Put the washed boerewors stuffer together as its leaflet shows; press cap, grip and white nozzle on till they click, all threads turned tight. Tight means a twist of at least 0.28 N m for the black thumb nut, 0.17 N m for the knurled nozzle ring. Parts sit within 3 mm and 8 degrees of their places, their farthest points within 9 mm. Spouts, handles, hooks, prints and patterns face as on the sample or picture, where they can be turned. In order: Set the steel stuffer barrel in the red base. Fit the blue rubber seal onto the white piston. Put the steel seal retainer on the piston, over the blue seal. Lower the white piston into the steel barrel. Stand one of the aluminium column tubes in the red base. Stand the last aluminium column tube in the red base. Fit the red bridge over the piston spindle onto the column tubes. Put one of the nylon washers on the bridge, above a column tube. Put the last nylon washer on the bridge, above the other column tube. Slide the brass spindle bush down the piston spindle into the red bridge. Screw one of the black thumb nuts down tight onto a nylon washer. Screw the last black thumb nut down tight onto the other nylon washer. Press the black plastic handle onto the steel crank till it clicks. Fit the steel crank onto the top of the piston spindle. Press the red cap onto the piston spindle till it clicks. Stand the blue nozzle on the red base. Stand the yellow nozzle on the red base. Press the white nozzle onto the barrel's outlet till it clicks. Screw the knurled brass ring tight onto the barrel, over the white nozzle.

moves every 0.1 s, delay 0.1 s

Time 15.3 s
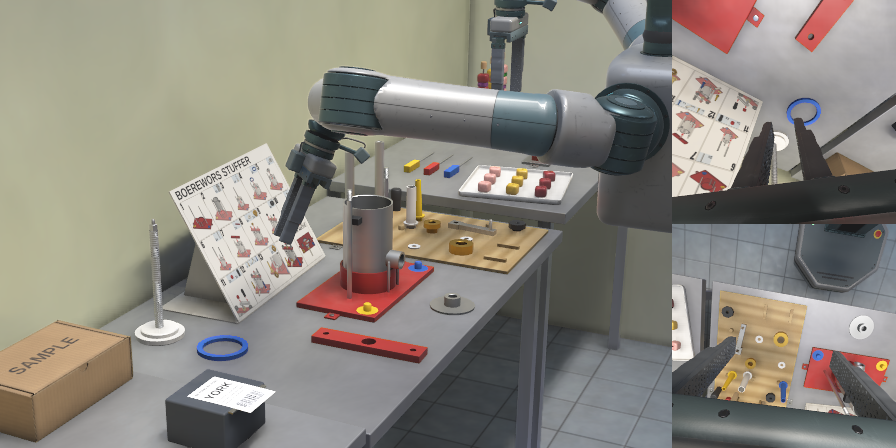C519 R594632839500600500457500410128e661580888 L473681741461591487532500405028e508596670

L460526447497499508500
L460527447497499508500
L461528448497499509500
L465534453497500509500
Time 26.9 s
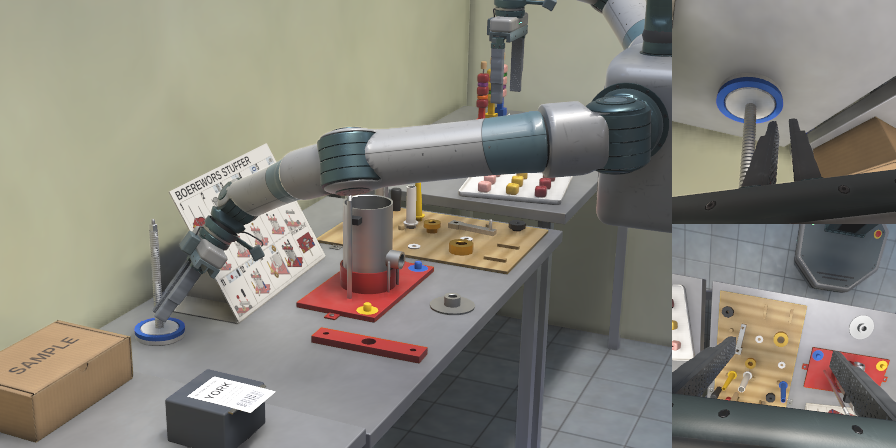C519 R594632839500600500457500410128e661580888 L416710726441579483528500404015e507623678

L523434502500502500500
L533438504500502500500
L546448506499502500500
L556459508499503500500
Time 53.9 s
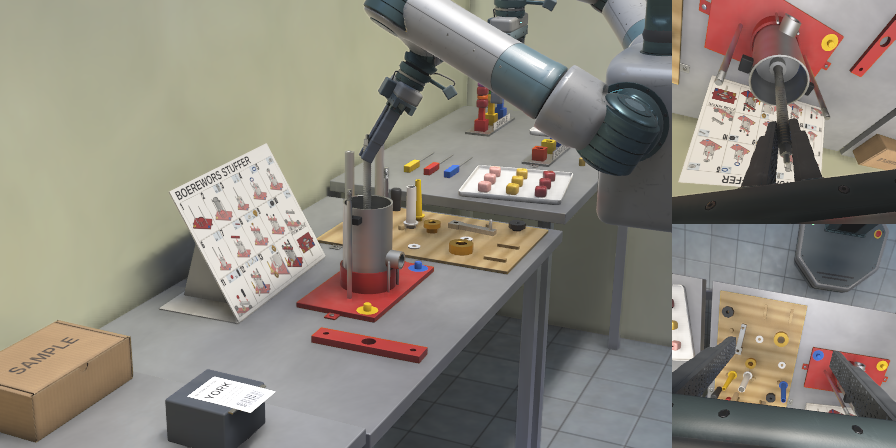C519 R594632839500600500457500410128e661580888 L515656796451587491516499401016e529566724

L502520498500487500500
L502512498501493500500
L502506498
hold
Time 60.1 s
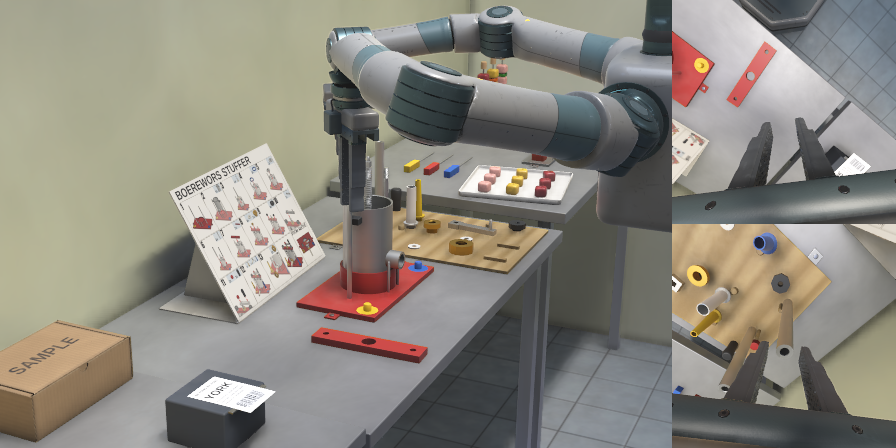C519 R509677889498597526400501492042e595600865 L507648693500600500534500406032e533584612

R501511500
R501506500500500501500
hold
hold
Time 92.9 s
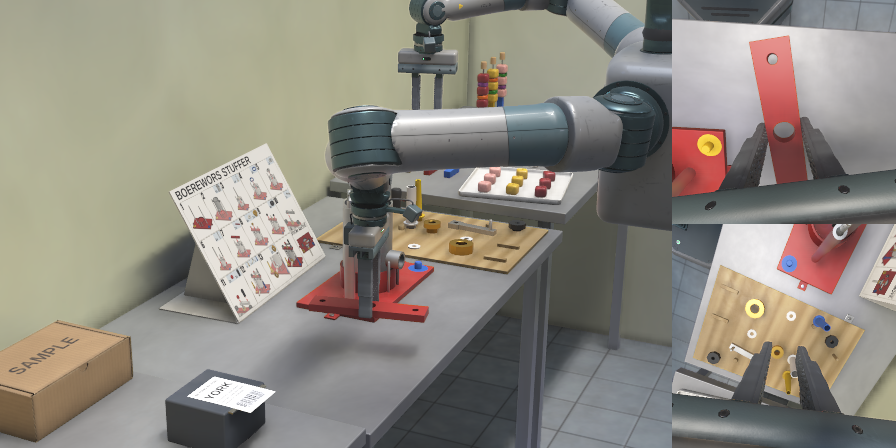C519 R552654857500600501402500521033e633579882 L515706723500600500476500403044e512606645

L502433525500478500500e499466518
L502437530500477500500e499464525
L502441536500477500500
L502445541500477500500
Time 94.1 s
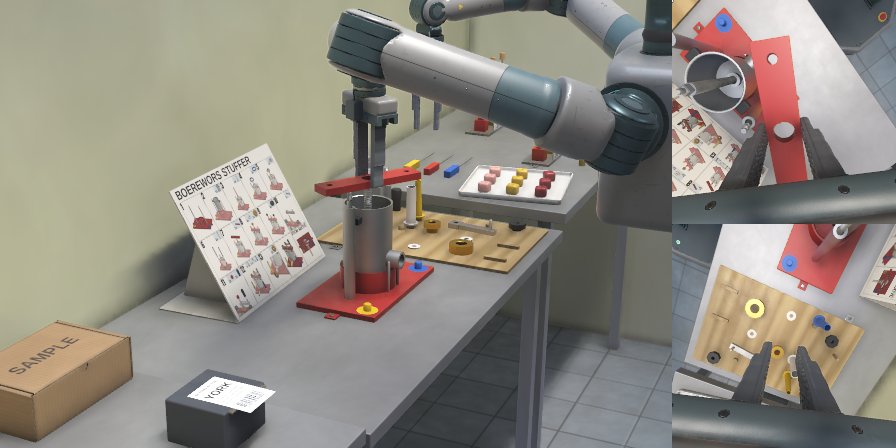C519 R552654857500600501402500521033e633579882 L516657766500600499555499416044e513576680

L503466558501477501500e515484558
L503467556500477501500e517486557
L503475549500478501500e516490551
L502485541501480500500e514495543
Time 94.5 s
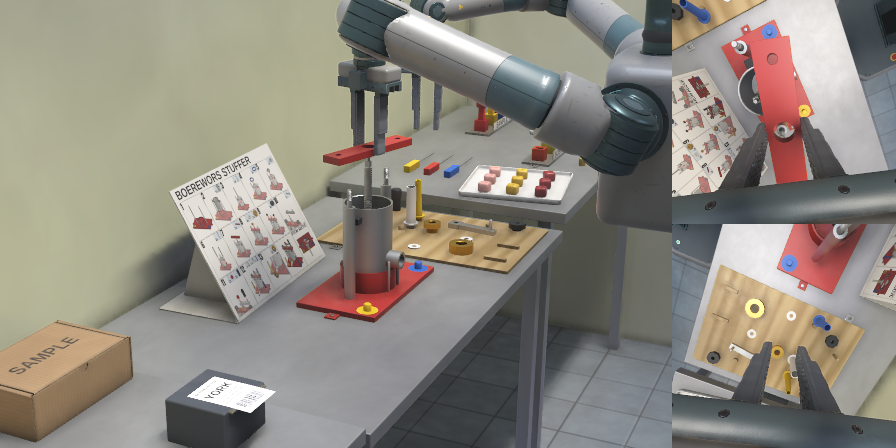C519 R552654857500600501402500521033e633579882 L517646785500600499575499434044e518570699

L501503529501482500500
L500519519501485500500
L500533510501489501500
L501541504501493501500
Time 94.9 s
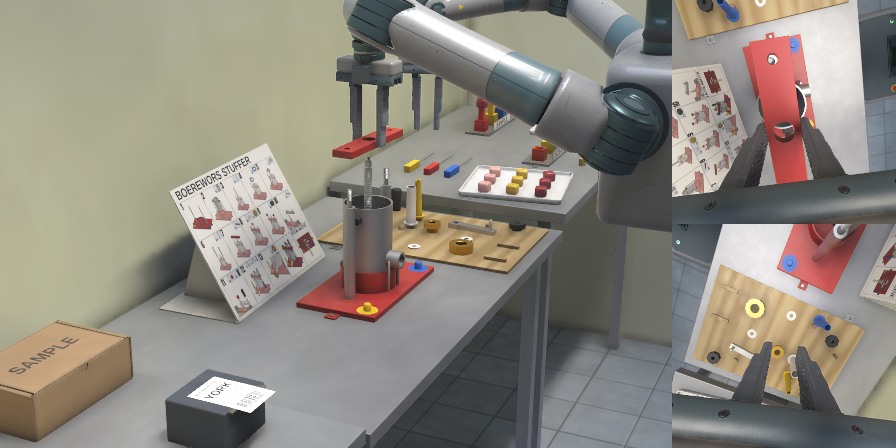C519 R552654857500600500402500521033e633579882 L517648795500600499587499450044e521569710

L501537500
L502528498
L501514498
L501506498
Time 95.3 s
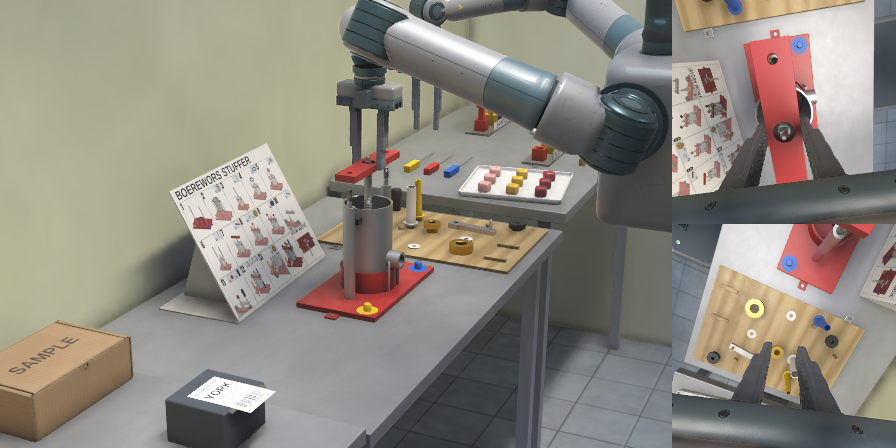C519 R552654857500600500402500521033e633579882 L517660796500600500589500454044e520575712

L501500498500500500500
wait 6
L500498498
L500500498
L500501498
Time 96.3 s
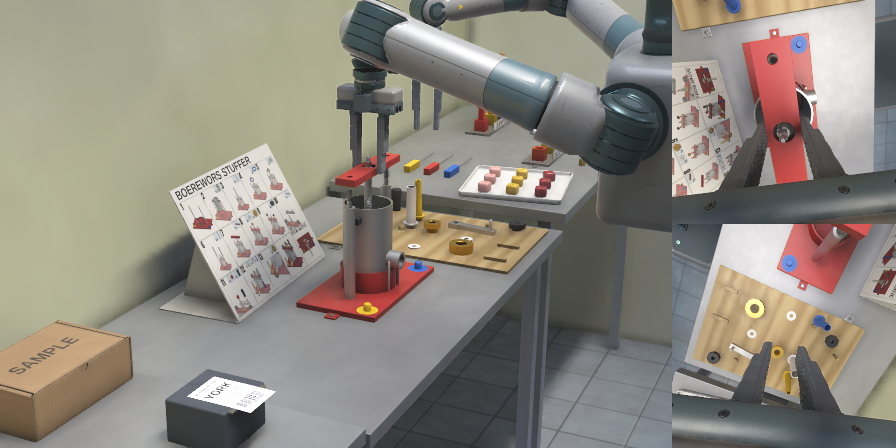C519 R552654857500600500402500521033e633579882 L517661796500600500589500454044e519576712

L500503499
L500504499
L501505499
L501505499
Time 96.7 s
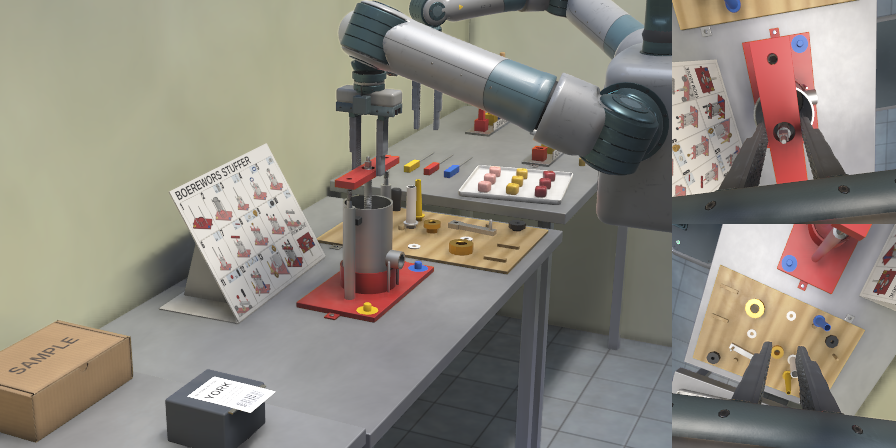C519 R552654857500600500402500521033e633579882 L517663796500600500589500454044e519577712

L501505498
L501504498
L501504498
L501503498
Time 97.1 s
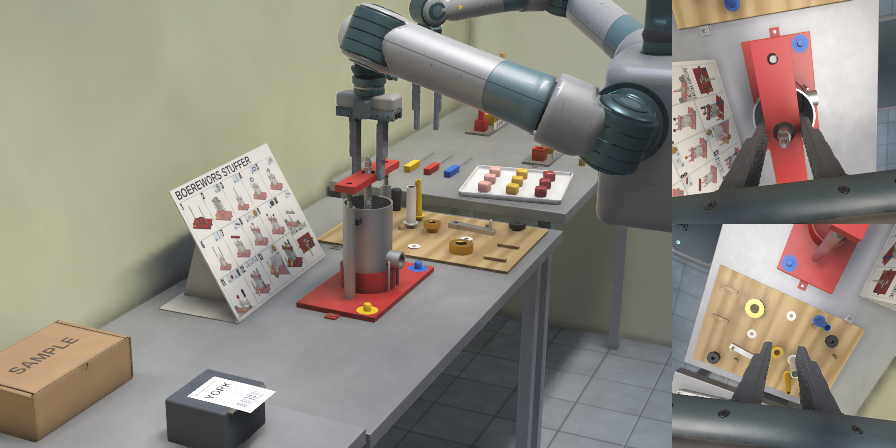C519 R552654857500600500402500521033e633579882 L517665796500600500589500454044e519579713

L501502499
L501501499
hold
hold
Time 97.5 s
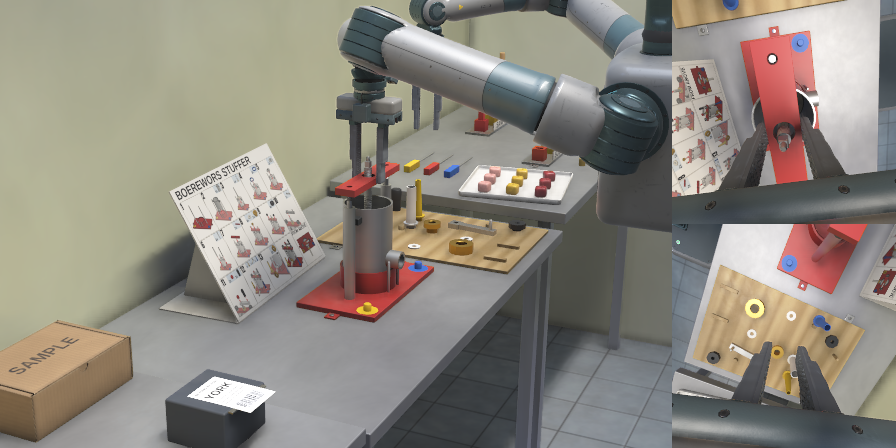C519 R552654857500600500402500521033e633579882 L517667796500600500589500454044e518579713

hold
L500504498
L500510498
L500515498
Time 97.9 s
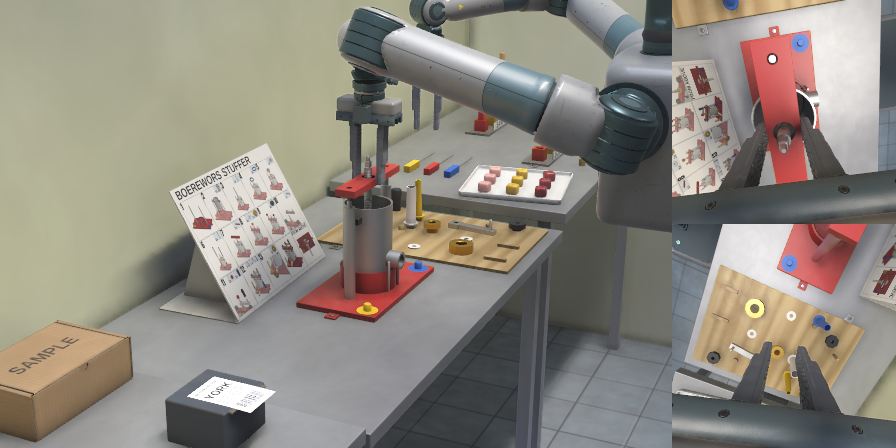C519 R552654857500600500402500521033e633579882 L517668796500600500589500454044e518580713

L501515499
L501512499
L501512499
hold
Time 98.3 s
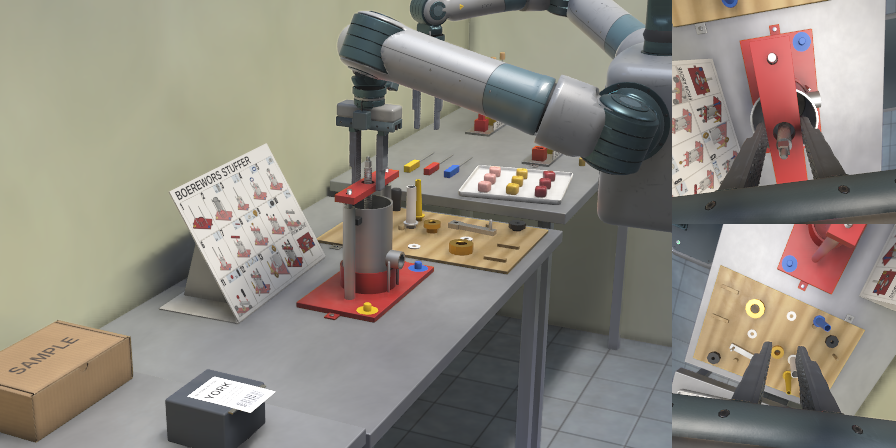C519 R552653857500600501402500521033e633579882 L517670796499600500589501454044e518582713

L501513498499500499500
hold
hold
L501508498
L501504498e501501503
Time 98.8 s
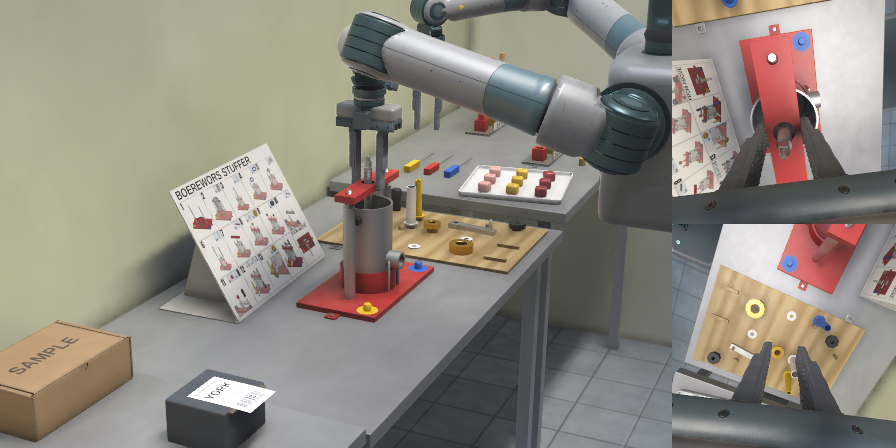C519 R552654857500600501402500521033e633579882 L517670796499600500589500454044e518582714

L501500499e502498503
L502496499
L502495499
hold
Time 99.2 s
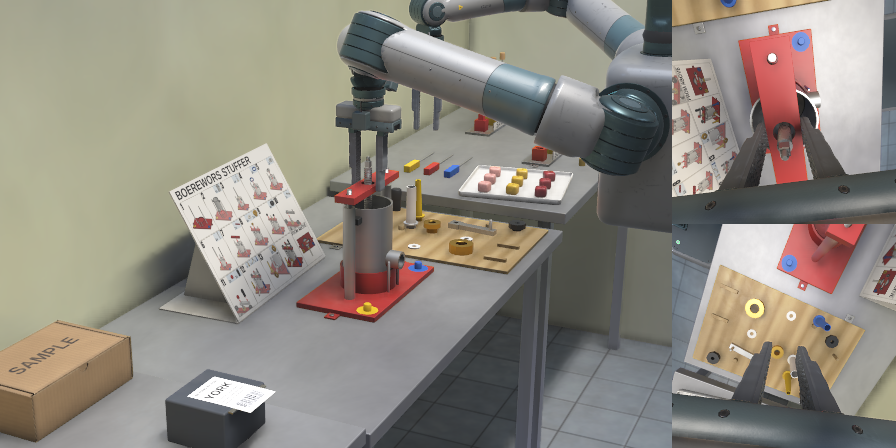C519 R552654857500600500402500521033e633579882 L517671796500600499589500454044e518581714

L501494497
hold
hold
hold
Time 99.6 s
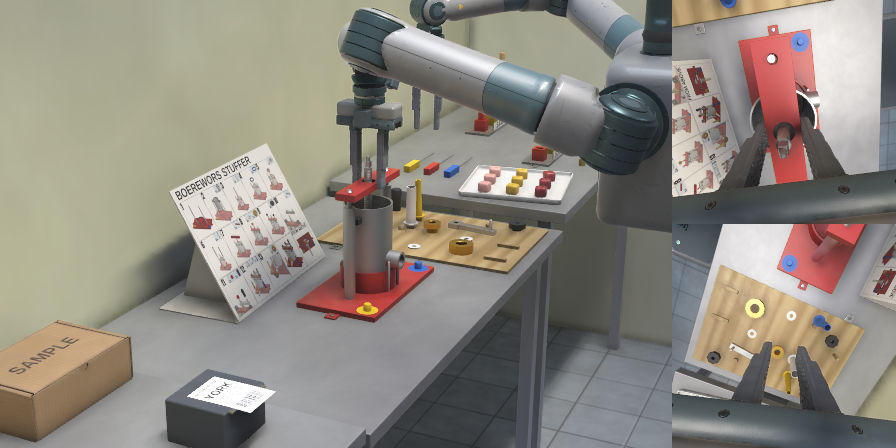C519 R552654857500600500402500521033e633579882 L517670796500600499589500454044e518580714

hold
hold
L501500499
L501501499
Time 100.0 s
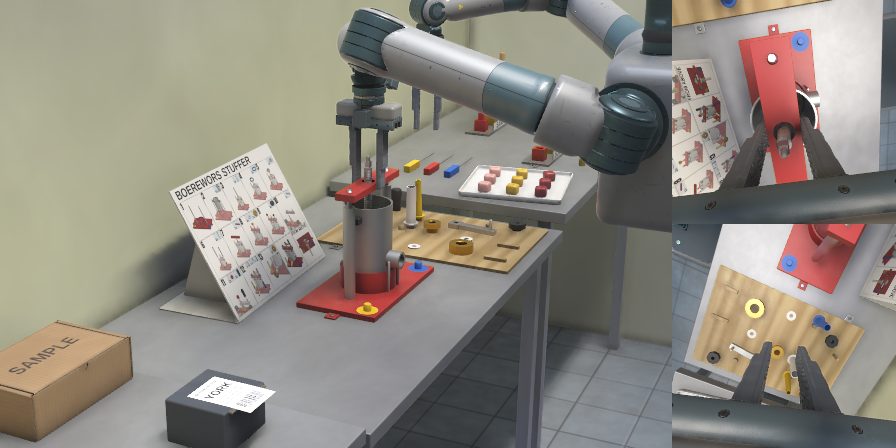C519 R552654857500600500402500521033e633579882 L517670796500600499589500454044e518580714

L501503499
L501504499
L501505498
L501505498
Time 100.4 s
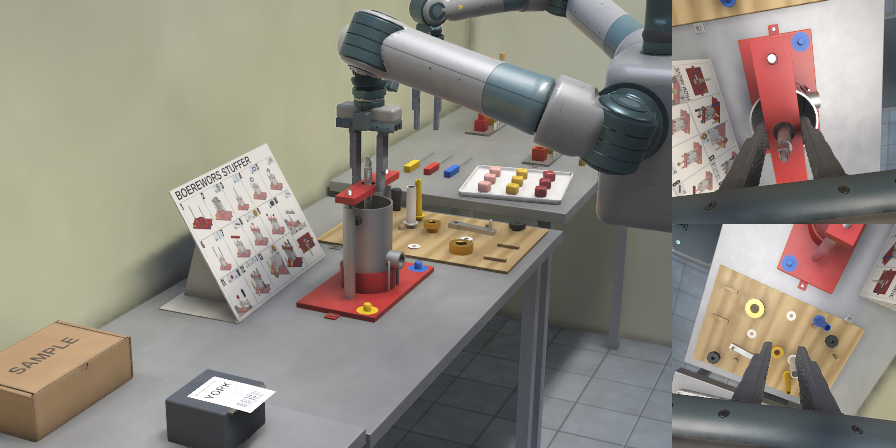C519 R552654857500600500402500521033e633579882 L517671796500600499589500454044e518581714

L501504498
L500503499
L500502499
L501501499
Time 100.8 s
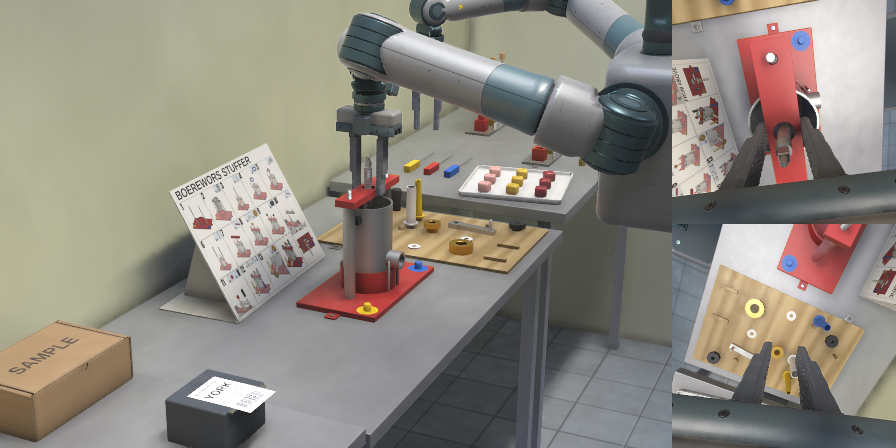C519 R552654857500600500402500521033e633579882 L517673796500600499589500454044e518582714

L501500498
hold
hold
hold
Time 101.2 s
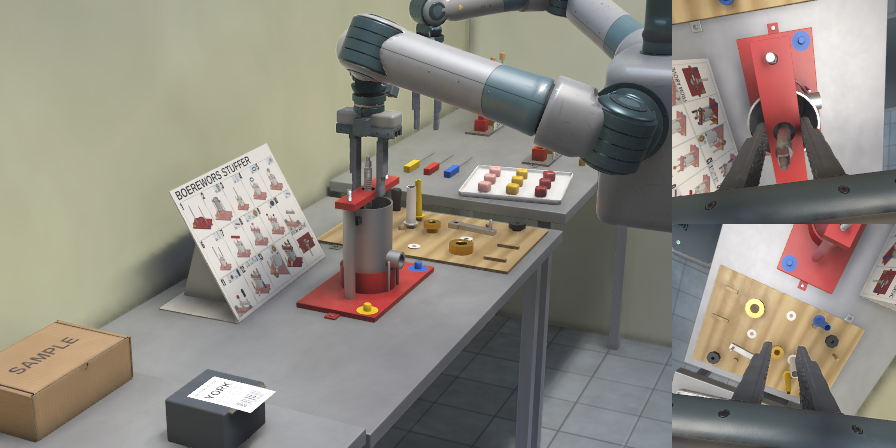C519 R552654857500600500402500521033e633579882 L517674796500600499589500454044e518583714

L501499499500500500513
hold
hold
hold
hold
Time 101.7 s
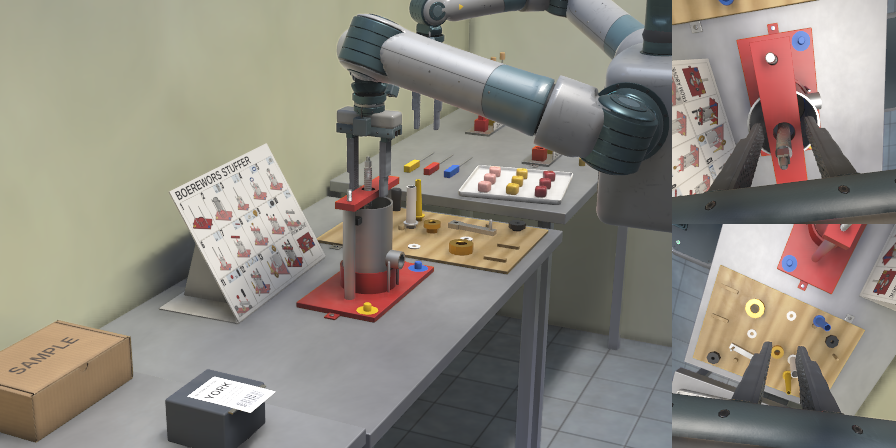C519 R552654857500600500402500521033e633579882 L517674796500600499589500454057e518583714

hold
R500493498 L500494498
R500490498500500500513 L500486497
R498495498 L498475493
R497508497 L496467487
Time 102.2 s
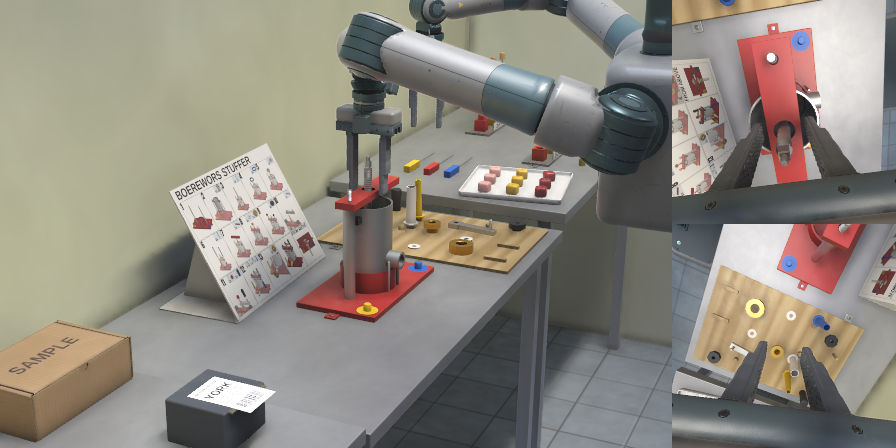C519 R552652857500600500402500521046e633579882 L517671796500600499589500454057e518582714

R494527497 L492466475
R492545497500499500500 L487469464
R491558497e483527502 L482475451e493486453
R491566496e482530501 L478479443e492488446
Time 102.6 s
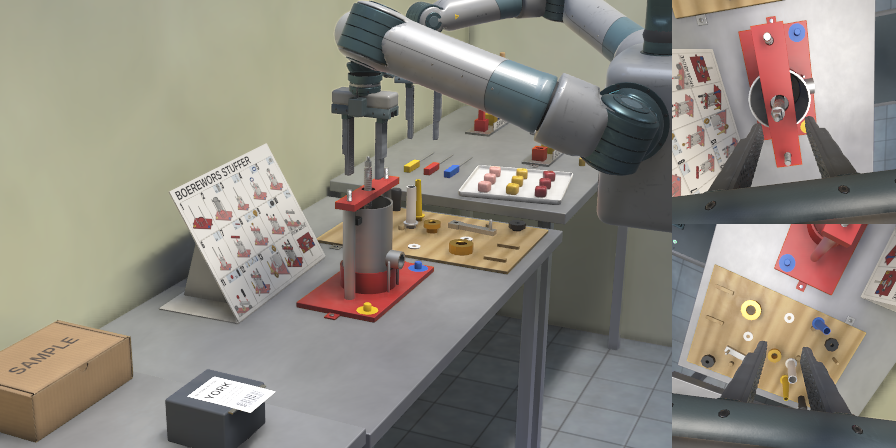C519 R550662856500600500402500520046e631582882 L514661788500600499589500454057e517577706

R493569496500499501500e482532501 L477482438e493491442
R494570497e482534500 L477483437e495494441
R496571498e482536499 L477483437500500500500e497496441
R497570498e482537498 L477483437e500497442
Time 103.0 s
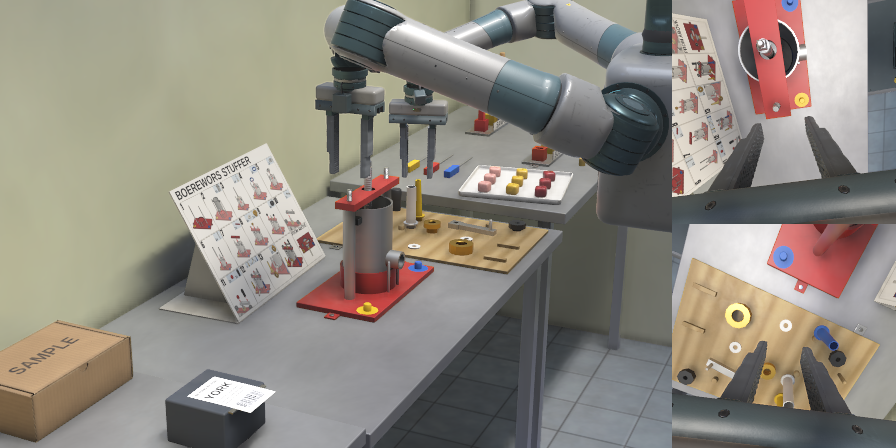C519 R547685856500600500402500519046e625592883 L506655768500600500589500454057e515572687

R499567498e483535497 L476483437
R500561499 L476483437
R500547499 L477482437
R501533499 L477482437
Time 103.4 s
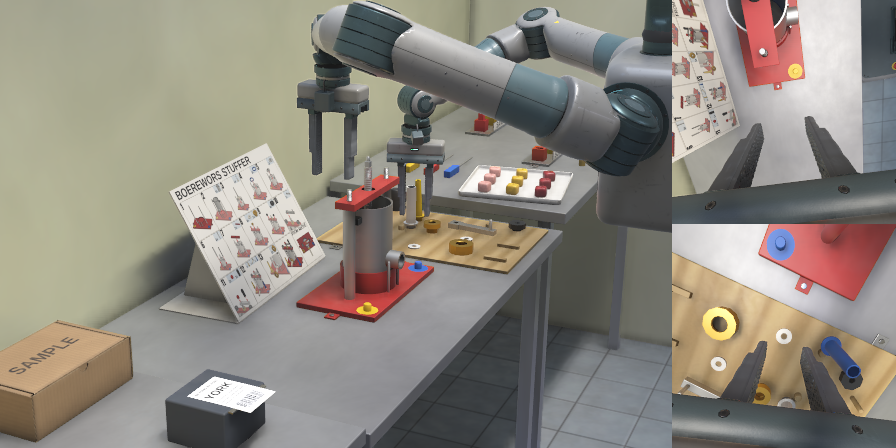C519 R546707856500600500402500519046e620603882 L498650748500600500589500454057e515571667

R500517499 L477482436e510504449
R501507499 L477483437e511505452
L477483437e512505455
L477484439e513506458
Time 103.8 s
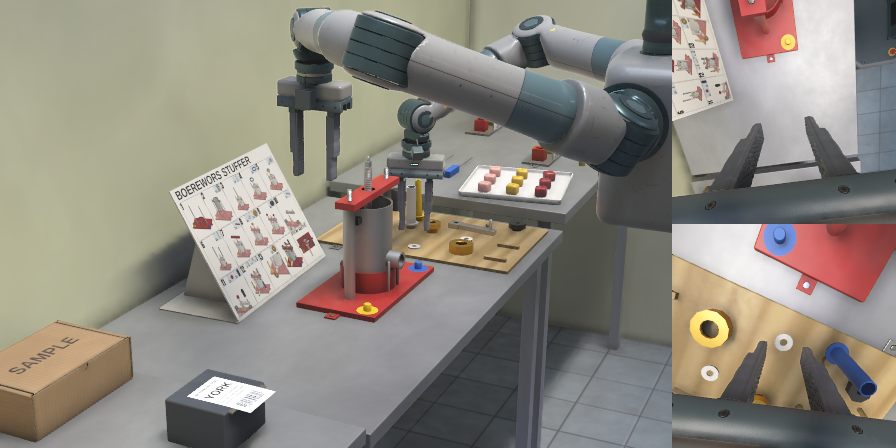C519 R546714855500600500402500519046e619608882 L490644727500600500589500454057e519572648

L480489445e512507464
L483496453500500500500e509509471
L488509465
L492519477
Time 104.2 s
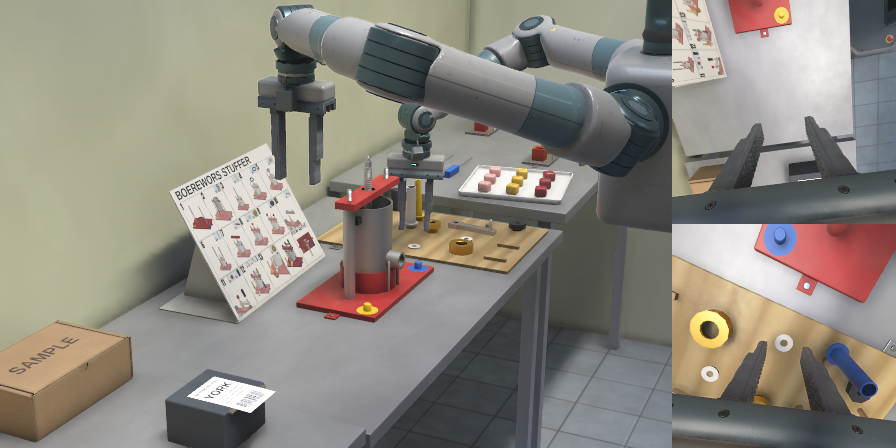C519 R546714855500600500402500519046e619608882 L483641709500600501589500454057e523575635

L496524487
L499521494
L500513498
hold
